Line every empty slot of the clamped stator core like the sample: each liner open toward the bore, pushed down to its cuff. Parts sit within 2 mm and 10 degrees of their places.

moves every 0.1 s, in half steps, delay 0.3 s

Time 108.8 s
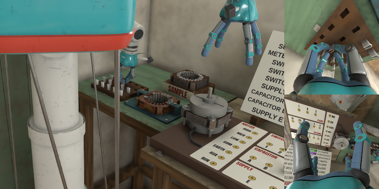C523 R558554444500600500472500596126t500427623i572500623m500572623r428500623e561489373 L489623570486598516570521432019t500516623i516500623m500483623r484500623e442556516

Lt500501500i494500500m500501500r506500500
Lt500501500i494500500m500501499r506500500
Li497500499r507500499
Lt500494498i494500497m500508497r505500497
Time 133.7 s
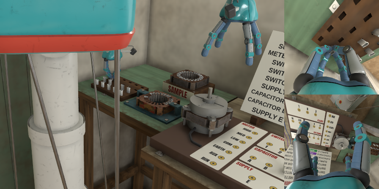C523 R558554444500600500472500596126t500427623i572500623m500572623r428500623e561489373 L476622583501600502572500431010t500512623i508500623m500489623r490500624e435552524

L508454488499516499500
L518470472500536500500
L530488453501558501500
L538498435500576500500
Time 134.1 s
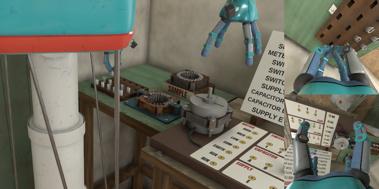C523 R558554444500600500472500596126t500427623i572500623m500572623r428500623e561489373 L476614582502600502570500429010t500512623i508500623m500489623r490500624e432551524

L543498428500588500500
L546496426501592501500
L547498424500594503500
L547498424499592501500
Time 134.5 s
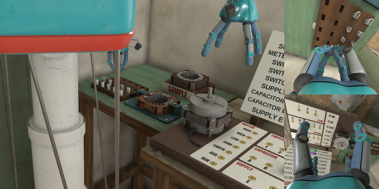C523 R558554444500600500472500596126t500427623i572500623m500572623r428500623e561489373 L483612571502600501530501405010t500512623i508500623m500489624r490500624e429551523

L547496424499592499500
L547496424500592500500
L547498424500594500500
L547498424500594500500
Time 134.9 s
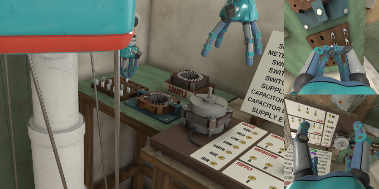C523 R558554444500600500472500596126t500427623i572500623m500572623r428500623e561489373 L494612554501600501462501408010t500512623i508500623m500489624r490500624e428551523

L546498426499590501500
L541496432499582501500
L534498445499570499500
L521502464499546499500m501508496
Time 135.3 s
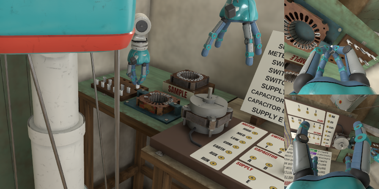C523 R558554444500600500472500596126t500427623i572500623m500572623r428500623e561489373 L504612538501600501411501454010t500512623i508500623m500489624r490500624e431549527

L511506479500524500500
L503508492
L499508499
L499504501
